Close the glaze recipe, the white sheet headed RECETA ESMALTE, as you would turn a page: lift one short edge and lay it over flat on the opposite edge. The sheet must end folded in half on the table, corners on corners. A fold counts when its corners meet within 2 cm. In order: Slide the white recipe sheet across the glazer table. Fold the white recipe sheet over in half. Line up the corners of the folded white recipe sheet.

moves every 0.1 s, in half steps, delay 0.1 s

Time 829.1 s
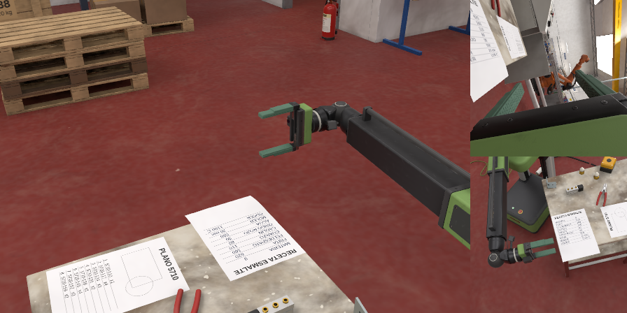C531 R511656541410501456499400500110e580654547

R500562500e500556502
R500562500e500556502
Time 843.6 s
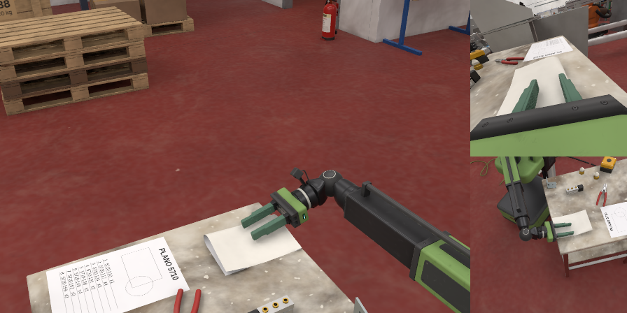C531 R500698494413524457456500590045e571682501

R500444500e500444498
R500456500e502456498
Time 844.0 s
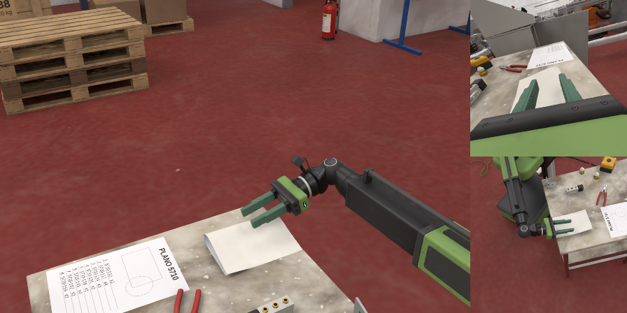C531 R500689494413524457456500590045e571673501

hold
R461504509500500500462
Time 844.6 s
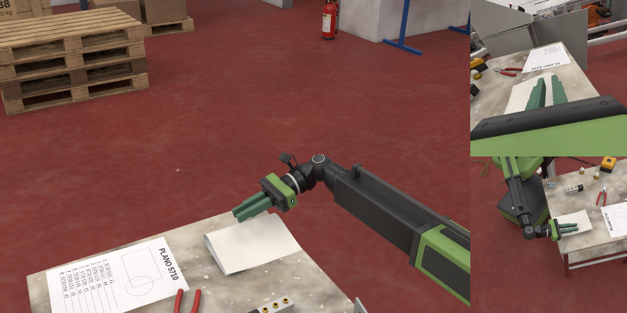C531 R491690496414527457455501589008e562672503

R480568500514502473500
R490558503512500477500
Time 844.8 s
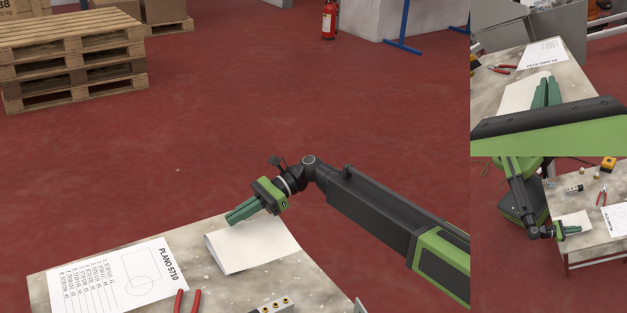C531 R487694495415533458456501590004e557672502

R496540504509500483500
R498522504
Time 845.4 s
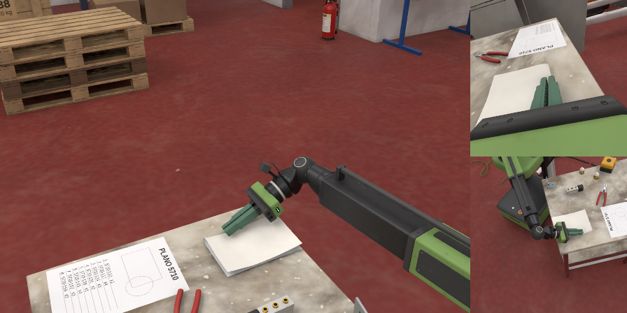C531 R486701496419543460456500590004e554672502

R449470472
R444508477502500498500
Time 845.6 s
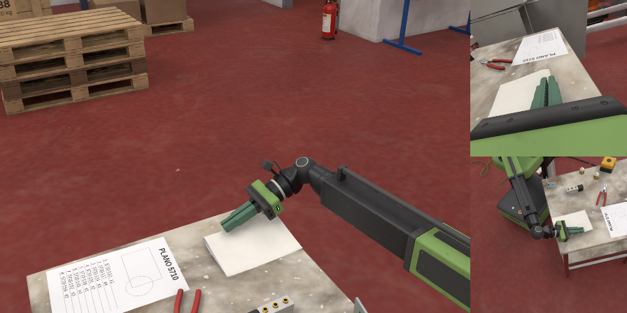C531 R484696494417537459456500590004e554672501

R455538486509500485500
R474544496508500481500
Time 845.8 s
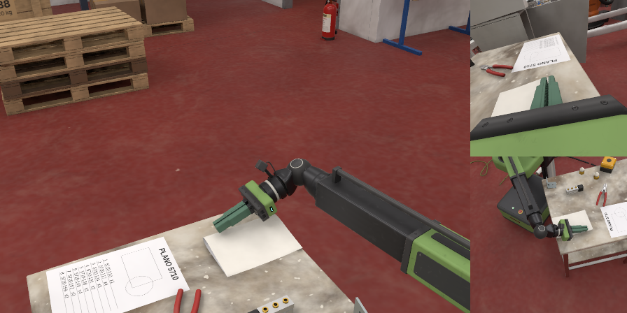C531 R479696492416536458456500590004e549672499

R488534501507500485500
R496520500
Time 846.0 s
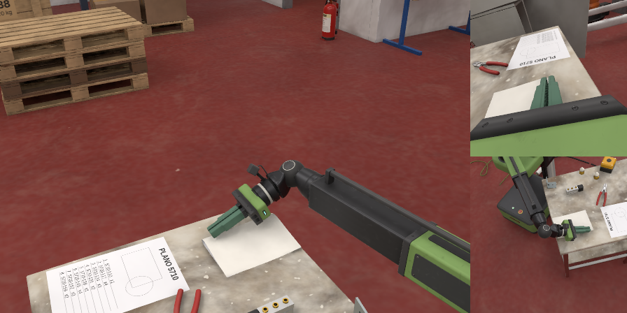C531 R476700491418541460456500590004e546672498

R502504502502500498500
R514476501495500510500
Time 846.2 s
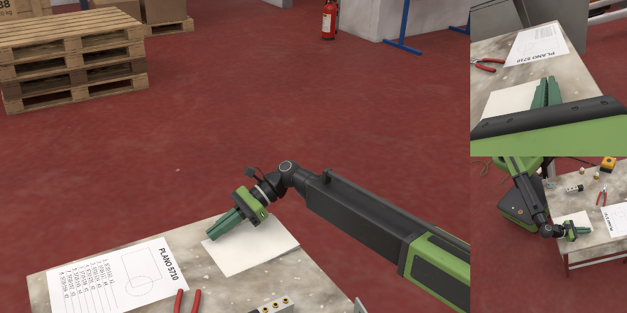C531 R475702491420544460456500590004e544672498

R533452505490500521500
R566446520488500523500
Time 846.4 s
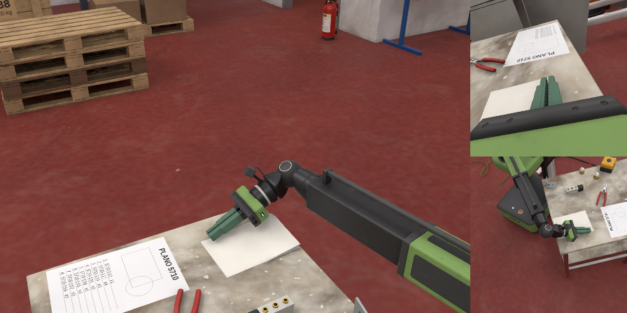C531 R476701491419543460456500590004e545672498

R594454536492500519500
R611470550493500513500
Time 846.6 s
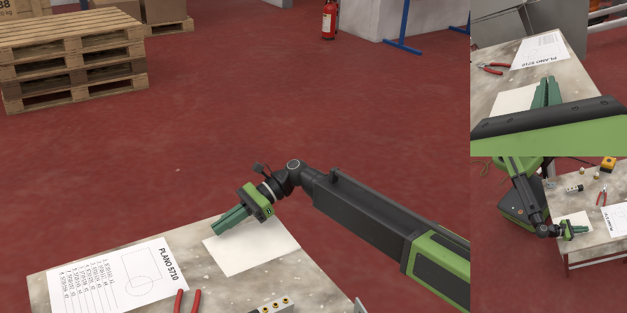C531 R480696492416536459456500590004e551672500

R617486552497500506500
R613502550500500500500
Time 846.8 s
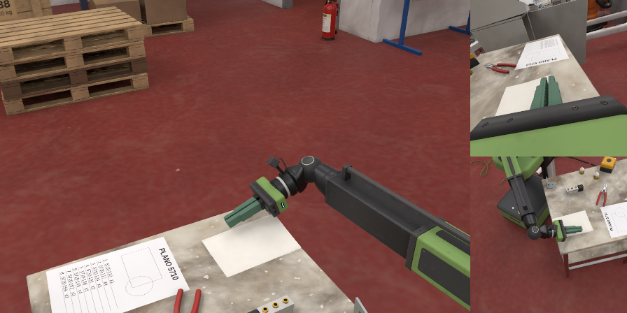C531 R490693496415532458456500590004e560672503

R602516545503500494500
R576536538507500485500
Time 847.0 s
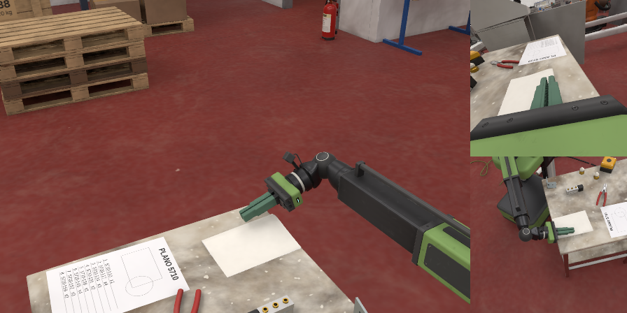C531 R500693501415531458456500590004e569672507

R549552530510498479500
R524550520510498479500
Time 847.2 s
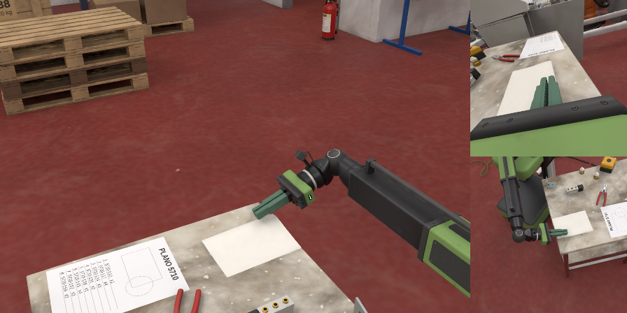C531 R507695504416534459456500590004e575672509

R509538511507500485500
R502522504505500492500
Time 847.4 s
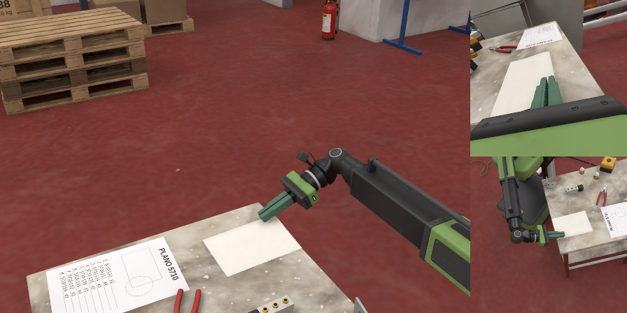C531 R510699506418541460456500590004e576672511

hold
hold
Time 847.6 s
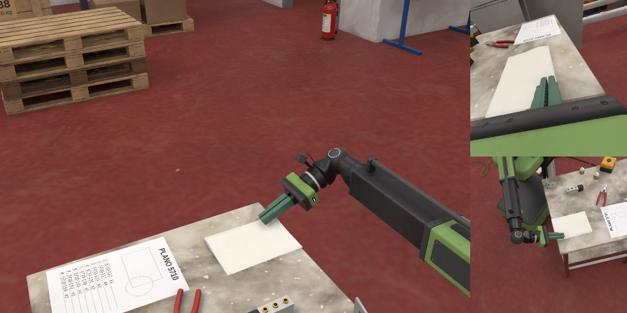C531 R510702507419544460456500590004e575672511

hold
hold
R485504493
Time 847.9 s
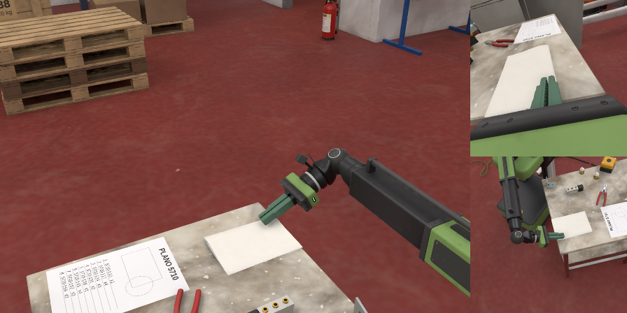C531 R510702507419544460456500590004e575672511

R473504486
R460504481
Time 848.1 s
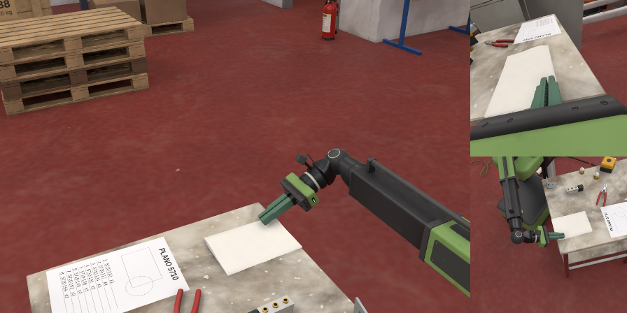C531 R509702506419544460456500590004e575672511

R458504482
R467504485
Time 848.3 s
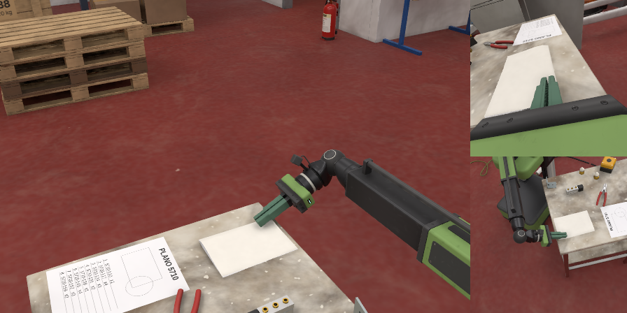C531 R506702505419544460456500590004e572672509

R477502490500500498500
R488492495498500502500
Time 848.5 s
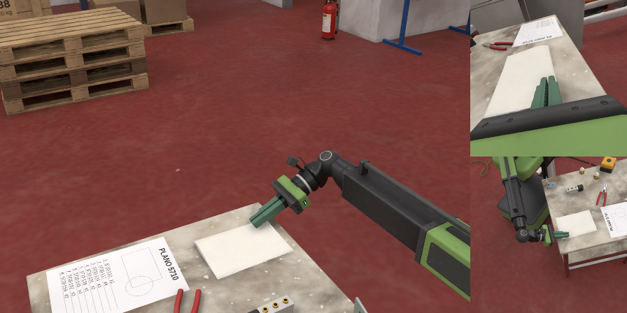C531 R503702503419544460456500590004e570672508

R494476499495500508500
R498454500491500517500
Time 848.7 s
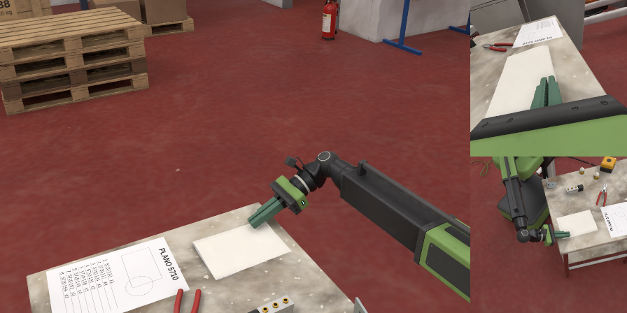C531 R502701503419543460456500590004e569672508

R502440502488500523500
R502452502490500519500
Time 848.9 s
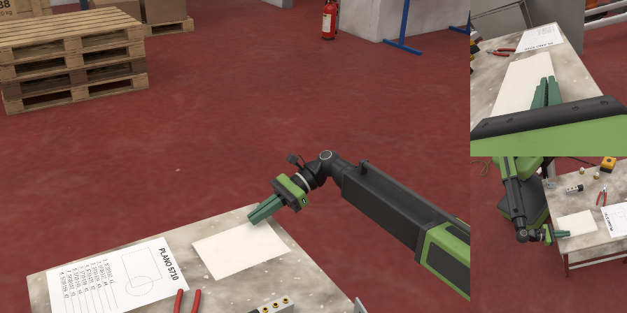C531 R502697503417538459456500590004e569672508

hold
hold
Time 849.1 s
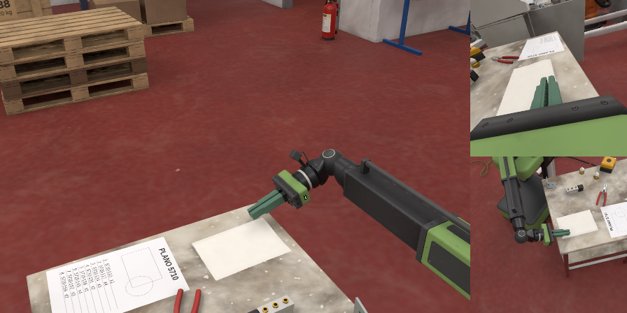C531 R503693503415532458456500590004e571672509

hold
hold
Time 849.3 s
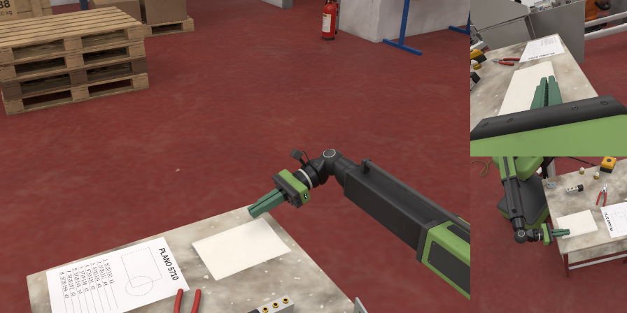C531 R503692503415531458456500590004e571672509

R500498500
hold
R506494501498500504540
R531464515493500515540
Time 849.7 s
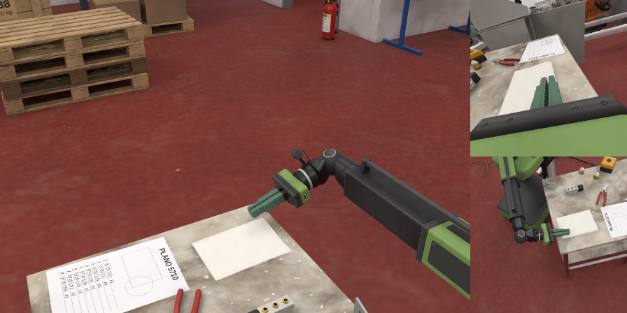C531 R503692503415531458456500590004e571672509

R563432531486500527540
R586416543485500531540
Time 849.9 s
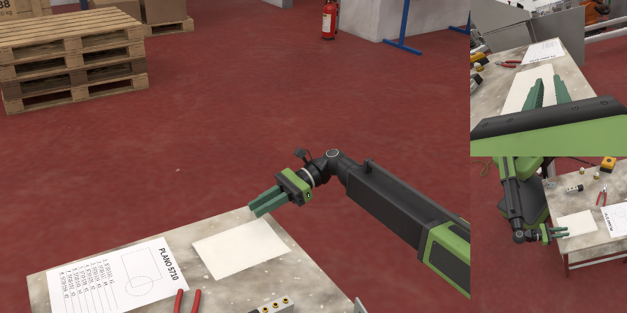C531 R505689504413526457456500590030e573672510

R595416548485500531540
R595424548487500529540
